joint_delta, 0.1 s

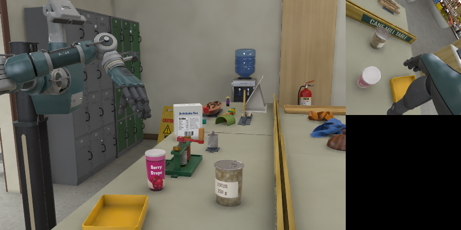R joints 3 95 15 122 67 -91 67, 438 -409 246, 0 -5 -100, 79 -61 3, 96, tips 15 -12 123, 21 106 124, 4 106 125, -13 107 122, -28 104 102. Torso joints 599. Camera 632 -1359 414, -8 98 -18, 100 8 -2

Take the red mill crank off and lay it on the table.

R545441459517483488465500t500500500
